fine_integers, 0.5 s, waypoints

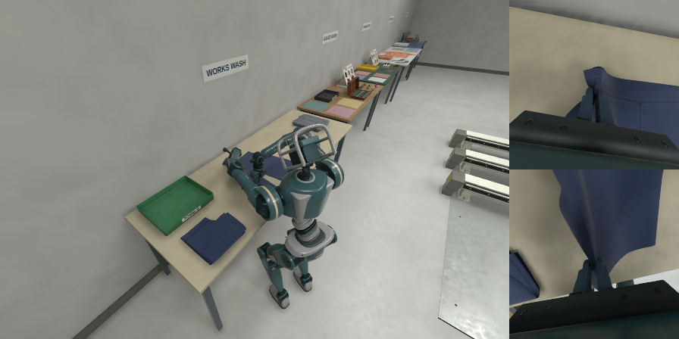R 371 76 130, -1 4 -100, 26 -96 -4, 11. L 734 136 78, 54 15 -83, 27 -96 0, 7. Base. Camera -554 627 1110, 68 -39 -62, -51 -86 -2
37113,7611,12989,-30715,-4074,117,1084,73366,13596,7803,-29017,-3951,-8912,740,0,0,0

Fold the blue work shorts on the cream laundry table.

38369,5014,16189,-30466,-3453,332,552,73822,12400,9403,-29086,-3381,-9264,725,-1,-12,2
